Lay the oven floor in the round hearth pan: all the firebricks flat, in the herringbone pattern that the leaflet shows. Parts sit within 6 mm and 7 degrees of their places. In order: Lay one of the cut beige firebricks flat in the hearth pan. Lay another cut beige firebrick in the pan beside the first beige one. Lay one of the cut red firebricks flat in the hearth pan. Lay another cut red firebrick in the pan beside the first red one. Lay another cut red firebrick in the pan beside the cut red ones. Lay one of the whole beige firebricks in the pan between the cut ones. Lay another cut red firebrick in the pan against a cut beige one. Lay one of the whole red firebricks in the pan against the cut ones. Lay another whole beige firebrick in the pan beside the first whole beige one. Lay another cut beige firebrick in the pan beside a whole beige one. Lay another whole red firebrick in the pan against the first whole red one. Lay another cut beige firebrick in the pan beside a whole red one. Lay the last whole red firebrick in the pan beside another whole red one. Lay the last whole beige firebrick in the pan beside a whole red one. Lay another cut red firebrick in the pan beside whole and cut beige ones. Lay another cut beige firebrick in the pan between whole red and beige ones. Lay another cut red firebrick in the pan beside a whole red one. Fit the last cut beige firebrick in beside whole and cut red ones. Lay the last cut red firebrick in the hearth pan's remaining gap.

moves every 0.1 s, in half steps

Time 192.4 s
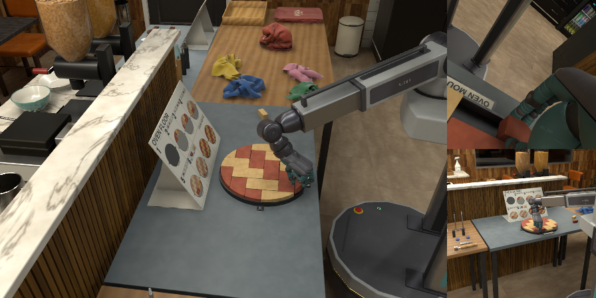C536 R562724507500600500596500472019t514530621i524563623m507564622r492528564l483531556e557668520

Rt500499500i500501500m500501500r500501500
Rr499500500
Ri500501500m500501500r500499500
Rt500499500m500501500r500499500
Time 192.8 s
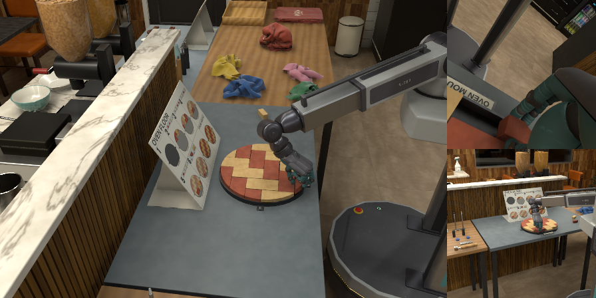C536 R562724507500600500596500472022t514528621i524565623m507567623r492528565l483531556e557668520

Rt500497500i500502500m500503500r500500499
Rt500496500i500502500
hold
Rt500494500i500505500m500503500r500500503l500499504
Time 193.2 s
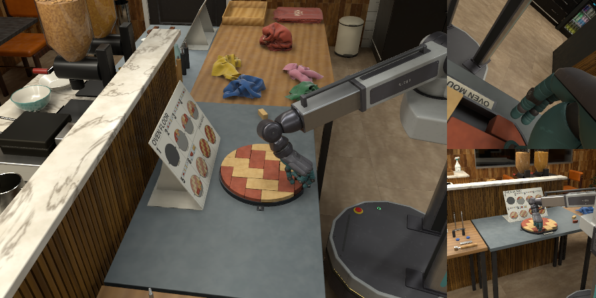C536 R562724507500600500596500472028t514526621i524567623m507569623r492528565l484531556e556668520

R500496502t501495501m500502500r499501506l499500505
R500482504r499500506l499500510
R497468510500504500500i500502500m500501500r499503506l500500507
R494464536500520500500t500501500i500502500m500502500r500502506l500500503
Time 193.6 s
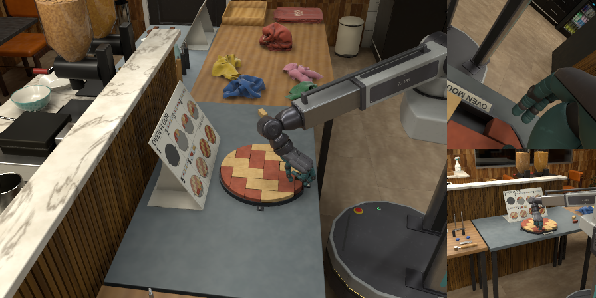C536 R561721507500600500596501471036t515521622i524571623m507571623r492529572l482531565e557665521

R489470567500536500500r500502505l500500504
R483482595498552500500t500501500
R480494611498562498500l500502505
R480500619500566498500
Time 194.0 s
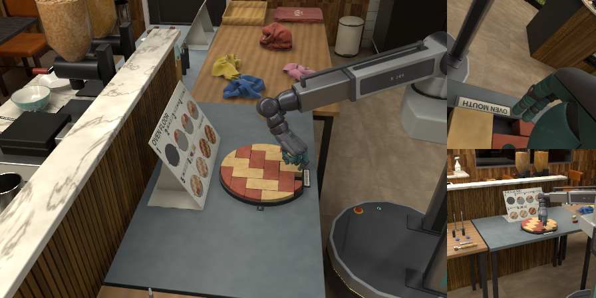C536 R559716523500600500583500444036t515522622i524573623m507573623r492531577l482531568e558662545

R480500619502566500500l500501502
R480500619502564500500
R480500619500564500500
R480500619500566500500
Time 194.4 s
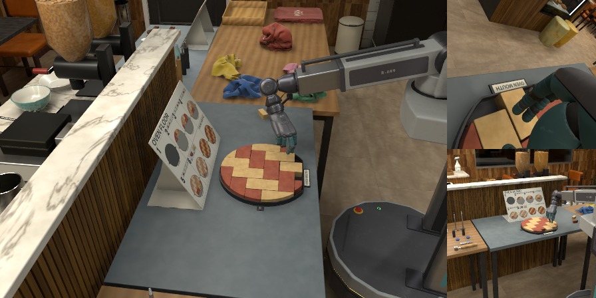C536 R554717551501600499541499409036t515522622i524573623m507573623r492531578l482532570e563662574

R480500619502566500500
R480500619502566500500
R480500619502566502500
R480500619502566502500
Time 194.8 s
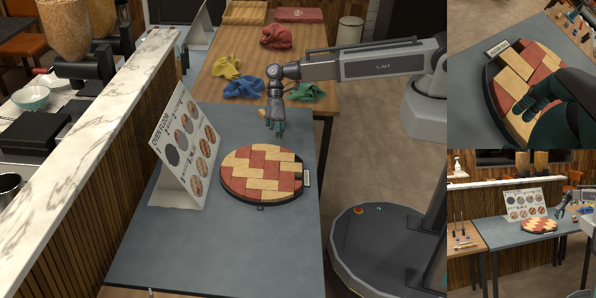C536 R550717573501600499499499400036t515522622i524573623m507573623r492531578l482532570e571661599

R480500619502566500500
R478500619502564500500
R478500619502566500500
R480502619502566500500
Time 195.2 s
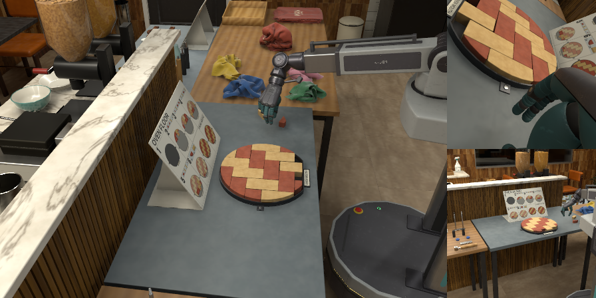C536 R546716598500600499452499412036t515522622i524573623m507573623r492531578l482532570e579661618

R480502617502566500500
R480506613502564500500
R481512605504558500500
R484516583504546500500
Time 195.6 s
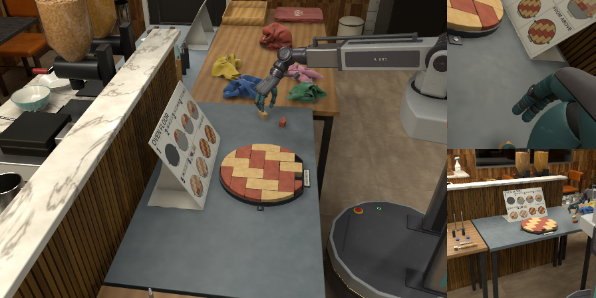C536 R541718625501600499414500449036t515522622i524573623m507573623r492531578l482532570e584662631

R489518560502534500500
R494512532502518502500
hold
R498500500502500500500
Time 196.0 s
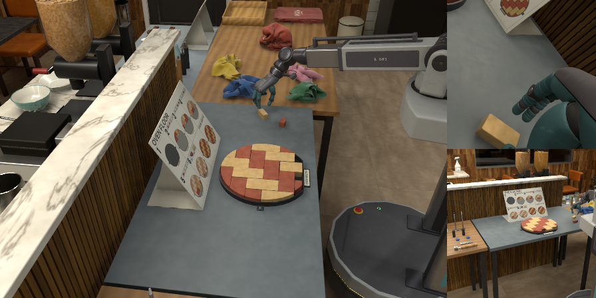C536 R540720634500600499407499464036t515522622i524573623m507573623r492531578l482532570e585664635

hold
R496504500
R494518498500496500500
R492532494
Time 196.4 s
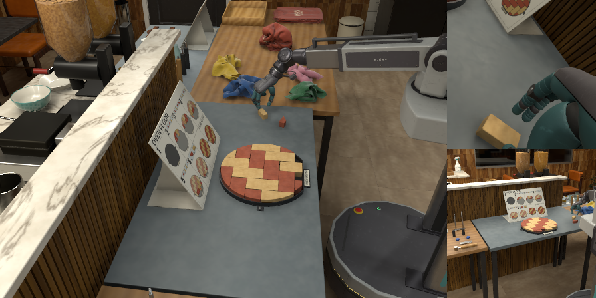C536 R539721633500600500407500463036t515522622i524573623m507573623r492531578l482532570e584665634

R494538496
R498536500500498500500t500502500i500496500m499498500
R500524502t500506500i500493500m499495500
R500512502t500509500i500490500m500491500
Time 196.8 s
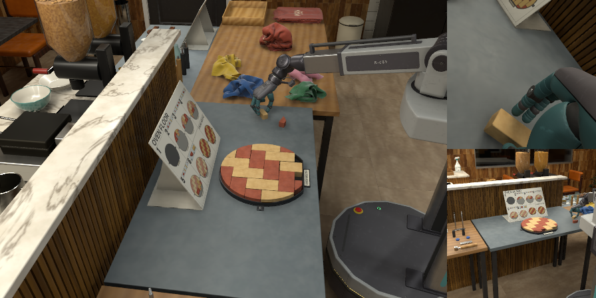C536 R539728633500600500408500461032t515524622i524570623m506571623r492531578l482532570e583671635

R500504500t500511500m500490500
Rt500510500i500493499m500495500
Rt501502499i499497500m500499500
Rt502510496i499493499m500495498r500500498l500500499
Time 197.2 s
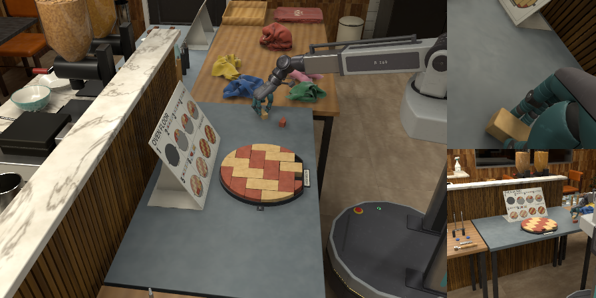C536 R539729632500600500408500461021t514529623i524565623m506565624r492531578l482532570e583672634

Rt503519492i498489498m499490496r500499496l501499497
Rt503525489i498486496m499488494l502499496
R498496502i498487497r500499496l502500496
R498480502t503526490i498486496m500488495r500499496l502500496
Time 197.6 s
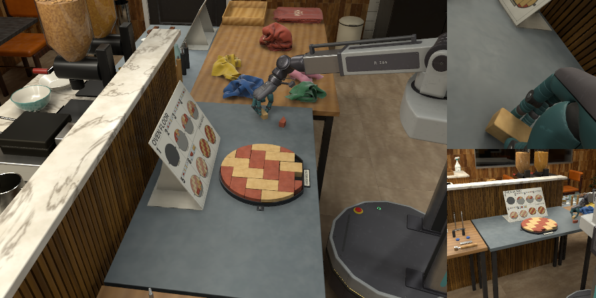C536 R539729632500600500408500461019t515529622i524564623m506564623r492530575l483531566e583672634

R500464498t503525490r500499496l501499496
R499448480500506500500i498485496r500499496l501499496
R496440458500512500500t504525490r500499496l500499496
R494458422500518500500m499487495r500499496
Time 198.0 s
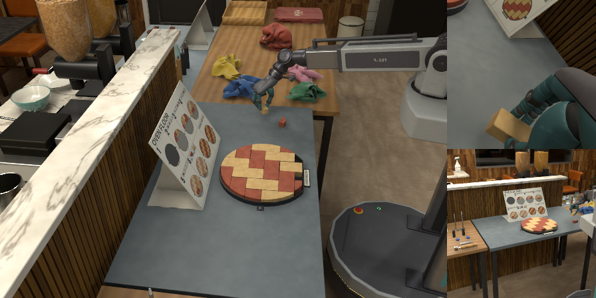C536 R538718628500600500406500465019t514530622i525563623m507564623r492529570l484530561e584663629

R494484392500526500500r500499496l500500498
R492500377500530500500r500499496l500501498
R492500377500530500500
R492500379498530500500
